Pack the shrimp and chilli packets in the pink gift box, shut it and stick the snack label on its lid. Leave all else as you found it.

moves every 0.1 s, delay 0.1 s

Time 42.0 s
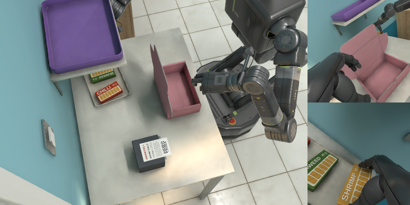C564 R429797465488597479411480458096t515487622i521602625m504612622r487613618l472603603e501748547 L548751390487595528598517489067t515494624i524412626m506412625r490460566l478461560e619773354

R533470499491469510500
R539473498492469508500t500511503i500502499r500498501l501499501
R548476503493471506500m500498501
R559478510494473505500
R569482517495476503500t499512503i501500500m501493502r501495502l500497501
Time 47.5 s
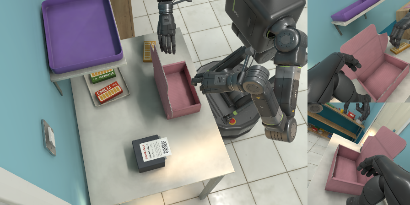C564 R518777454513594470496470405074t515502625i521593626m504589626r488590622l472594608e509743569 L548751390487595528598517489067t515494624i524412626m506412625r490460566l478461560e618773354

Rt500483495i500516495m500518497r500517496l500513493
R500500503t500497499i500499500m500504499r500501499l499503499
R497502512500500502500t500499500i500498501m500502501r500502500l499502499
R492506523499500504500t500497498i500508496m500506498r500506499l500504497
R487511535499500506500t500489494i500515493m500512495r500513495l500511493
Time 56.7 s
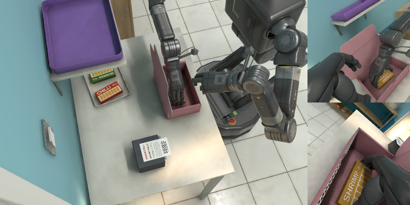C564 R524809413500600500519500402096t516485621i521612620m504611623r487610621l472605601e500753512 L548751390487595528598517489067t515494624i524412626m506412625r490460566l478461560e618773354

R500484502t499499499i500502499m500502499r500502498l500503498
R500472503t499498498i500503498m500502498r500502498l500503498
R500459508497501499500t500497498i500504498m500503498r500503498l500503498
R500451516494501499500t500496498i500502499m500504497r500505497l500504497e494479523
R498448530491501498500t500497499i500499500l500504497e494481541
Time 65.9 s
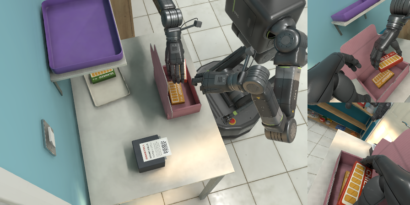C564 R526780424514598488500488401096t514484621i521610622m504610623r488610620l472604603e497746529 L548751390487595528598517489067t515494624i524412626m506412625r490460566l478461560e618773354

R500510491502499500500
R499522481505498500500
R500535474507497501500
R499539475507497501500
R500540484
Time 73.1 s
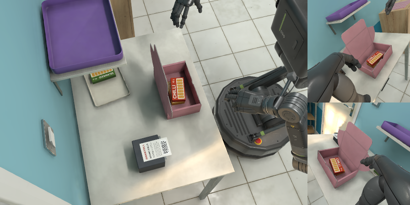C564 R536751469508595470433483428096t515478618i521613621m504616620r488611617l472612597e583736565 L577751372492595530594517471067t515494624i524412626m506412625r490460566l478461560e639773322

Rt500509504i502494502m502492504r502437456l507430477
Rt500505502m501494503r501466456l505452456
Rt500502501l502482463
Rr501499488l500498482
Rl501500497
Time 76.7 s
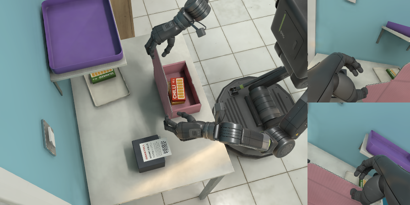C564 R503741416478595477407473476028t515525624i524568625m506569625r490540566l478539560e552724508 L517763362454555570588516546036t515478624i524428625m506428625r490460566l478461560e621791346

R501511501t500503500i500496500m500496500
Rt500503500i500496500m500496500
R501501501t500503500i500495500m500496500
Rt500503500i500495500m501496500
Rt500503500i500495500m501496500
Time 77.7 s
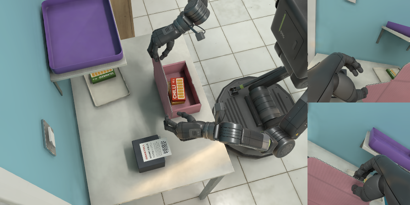C564 R503745416478595476407473476005t515535624i524554626m507556625r490540566l478539560e552727509 L517763362454555570588516546036t515478624i524428625m506428625r490460566l478461560e621791346

R509501503496501513500t500504500m500495500e501505512
R513502504495500519500t500503499i499497499m500499499
R515504505495500524500t501508497i498494497m499498498r500500498l501500498
R516506505494500526500t501513495i498492496m499496497r500500497
R515508504493500526500l501500497
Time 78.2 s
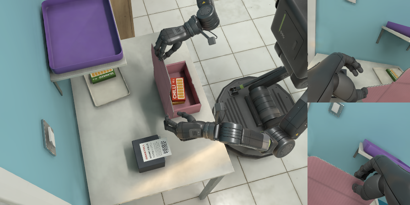C564 R507746417452583471419446480000t515538624i524553626m506553625r490540565l479539559e552730515 L517763362454555570588516546036t515478624i524428625m506428625r490460566l478461560e621791346

R514510504493499526500t501511496r500500497e502526509
R514512504494499526500i497490496r500500497l501500498e503527506
R512514503494500526500m500495497r500500497l500500498e503529503
R511515502494500525500t500509497i497490496r500500497l500500498e503530500
R508515502495500520500
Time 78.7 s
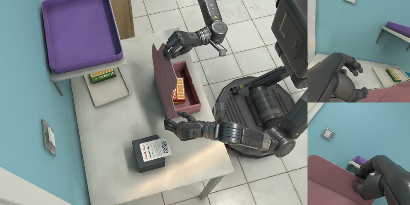C564 R512748419422550462451414488000t516540623i524556626m506554625r490540560l479539555e553742519 L517762362454555570588516546036t515478624i524428625m506428625r490460566l478461560e621790346

R505514501497500515500m499494497r500501497l500501498
R501509500499500508500
R500506500500500503500t500507498i497488496m499493497l500501498
hold
Rr499501499l500501499
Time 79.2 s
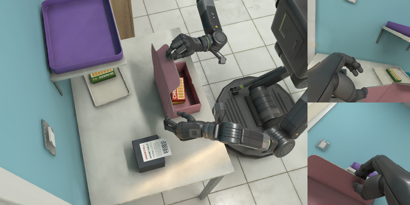C564 R514750419415533460467406492000t515540623i524555626m506554625r490541557l478541552e554750519 L517763362454555570588516546036t515478624i524428625m506428625r490460566l478461560e621791346

hold
hold
R502516501t500504499i499494498m500497499
R506529502t500501500i500500501m500499500r501500500e503514499
R507539503t500498500i500501500m500501500e504519499
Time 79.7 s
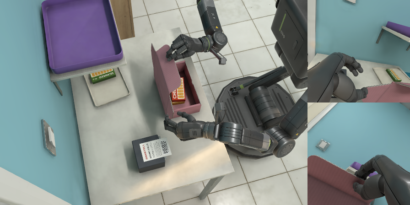C564 R515753419415533460467406492000t515541623i524555626m506554625r490542557l478541552e554751519 L517762362454555570588516546036t515478624i524428625m506428625r490460566l478461560e621791346

R506538503t500497500i499501499m500500499e505519498
R501539502t500496500i499502499m500498498e505519497
R498532501t500496500i499500498m500498498e504515497
R506520504t500490500i500508498m499500496r499500503l500499501e503509501
R516505510501500497500t501484500i499511496m499500495r499499504l500498505e503503509
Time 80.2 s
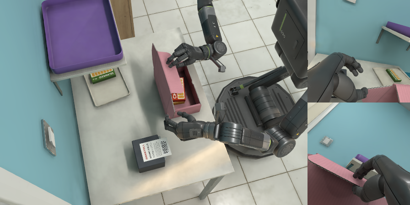C564 R517767420414531460469405493020t514533624i524564627m507572629r491542557l478541552e556759518 L517763362454555570588516546036t515478624i524428625m506428625r490460566l478461560e621790347

R521492523498499492500t501483500i499513496m499500494l500499504e505495524
R519483535495497487500t500493501i500506499r500499506e509487539
R509481545491494479500t500500501i501500501l501500502e517478557
R497483550488492473500i501497502m500499500r500500504e526471568
R486486549486491471500t500502500r500500502l500500502e534468568
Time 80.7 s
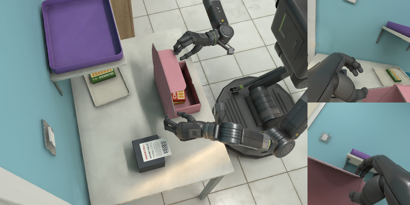C564 R525762434425546452449414497039t515520625i524574625m506573623r490540564l478540557e560755533 L517762362454555570588516546036t515478624i524428625m506428625r490460566l478461560e621791346

R480490544486491470500m500499502l500500502e537469559
R473493537486491470500e535473546
R467497530486491470500e527477531
R462500525486490470500l501499501
R460502520486490471500
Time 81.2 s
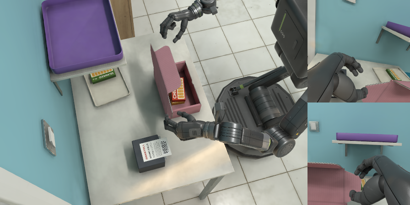C564 R513760452463561430413451503036t515521624i524572625m506572625r490540566l478540559e576741559 L517762362454555569588516546036t515478624i524428625m506428625r490460566l478461560e621791347

R461502514487492475500e497474498
R464503507490494480500
R468502501494496487500
R474503496497498494500
R484502495499500498500
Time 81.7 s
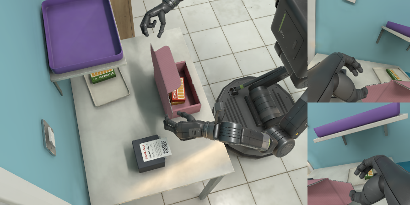C564 R496762457492555417401483498036t515521624i524572625m506572625r490540566l479539560e574728557 L517763362454555569588516546036t515478624i524428625m506428625r490460566l478461560e621791347

R493502497
hold
hold
hold
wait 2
R502499498
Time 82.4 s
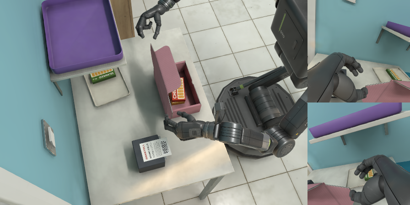C564 R492763456492555417401484499036t515521624i524572625m506572625r490540566l479539560e571726554 L517763362454555569588516546036t515478624i524428625m506428625r490460566l478461560e621791346

R503499498
hold
hold
hold
R503503493t500503500i500496500m500498501 L500503506t500497500i500504500m500503500
R505508487t500505500i500495500m500496501 L498508512t500495500i500505500m500505500
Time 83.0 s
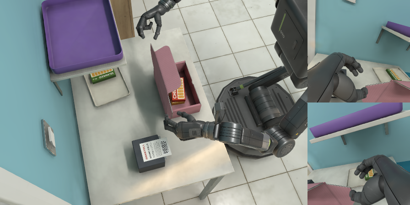C564 R493763455492555417401484499036t515521624i524572625m506572625r490540566l479539560e571727554 L517763362454555569588516546036t515478624i524428625m506428625r490460566l478461560e621791346

R506512482t500505500i500494500m500495500 L497512518500500501500t500495500i500505500m500505500
R505512482500500501500t500505500i500494500m500494500 L496512519t500496500i500505500m500505500
R505510484t500504500i500494500m500494500 L497511517t500496500i500505500m500505500
R505507488t500504500i500494500m500495500 L498507512t500496500i500505500m500505500
R503503493t500504500i500494500m500494500 L500503506t500496500i500506500m500505500
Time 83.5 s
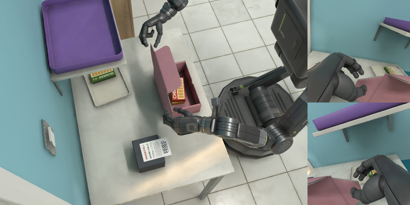C564 R495768448492555417401484498021t515528624i524564626m506565626r490540566l479539560e569736551 L515768370453555569587516546022t515472624i524435626m506435625r490460566l478461560e621794351

R502501497t500504500i500494500m500494500 L501501502t500496500i500506500m500505500
Rt500505500i500494500m500495500 Lt500496500i500506500m500505500
Rt499505500i500494500m500494500 Lt500496500i500506500m500505500
Rt499505500i500494500m500494500 Lt500496500i500506500m500505500
R502499500500501500500t500505500m500494500 L501499500500499500500t500495500i500505500m500505500
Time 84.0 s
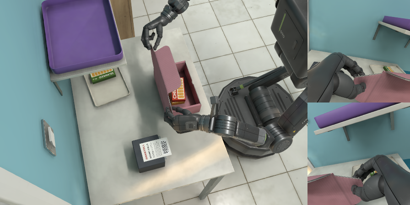C564 R495769446492555417401483498006t515534625i524555626m506556626r490540566l479539560e568738550 L514769371453555569587517546008t515466624i524444626m506443626r490460566l478461560e621795352

R505500499500506500500t500505500 L504499501500494500500t500495500m500505500
R508500499500512500500t500503499i499496499m500499499 L507499503500487500500t500497499i499502499m500501499
R512500499500520500500t501507497i498493497m500497497r500500499l500500499 L511499506500480500500t500494498i498505498m500502498r500500498l501500498
R515500498500526500500t501511496i497492497m500495497r500500497l500500497e497522492 L513500508500475500500t501490496i498506497m500504497r500500497l501500497
R517499497499529500500t502512496m500494497l501500497e490518483 L513500510500471500500m500505497r500500497e502519537
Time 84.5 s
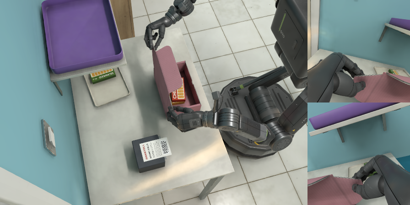C564 R497769446480556419402484513000t515537625i524551626m506553626r490540566l479539559e569744551 L516769372443555561579516559001t515463624i524448626m506446625r490460566l479461559e623799356

R517498495499530500500i499494498r500500497e484516473 L512499512500470500500t502490497i499506498m500507497r500500497l501500497e499513532
R517498492499530500500i499494498m499493496r500500497l501501497e478516462 L511499514500470500500r500500497e494507524
R517498489500530501500e476514452 L510498515501470500500m499508496r500500497l500500498e490500518
R516499488500529501500r500500497l500500498e477513447 L509499515501472500500i498507497r500500497l500500498e485496514
R513498489500526501500r500500497l500500498e481511447 L507498514500474501500e481491509
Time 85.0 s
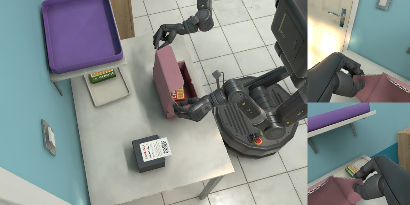C564 R503770446443555439421484559000t514538624i524551626m506553625r490540561l479540555e562752537 L521770375421555526541516590000t515461624i524448626m507446626r490460561l479461555e623804370

R511498491500521500500e486508456 L505499512500480500500r500499497l500499498e481490504
R508498493500515500500e491505467 L503498509500485500500e484489500
R505498495500508500500r500501498l500501499 L502498506500492500500e490493499
Lr499499499l500499499
hold
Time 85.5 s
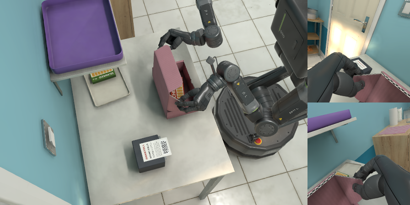C564 R507769443427555459443484581000t515538624i524552626m506552625r490540558l479540553e556756519 L523769379416554501511516598000t515461624i524448626m506446625r491459557l479460553e615800372

Ri498492497m499495498r499501499l500501499
Lr500498499l500499499
R502499498t501505499i499496499m500497499r500501500 L501499502t501496499i499504499m500504499r500499500
R504498496501500499500t500501500i499500500m501500500r501499500l500499501 L501499505499501499500t500501500i500501500m500501500r500501500l500501500
R507498494502498499500t500499500i499501500m501501500 L502499508499502498500i500499500m500499500l500501501
R509498492502496498500t500498500i499501500m500502500 L503498511500504497500t500502500i500499499m500498499
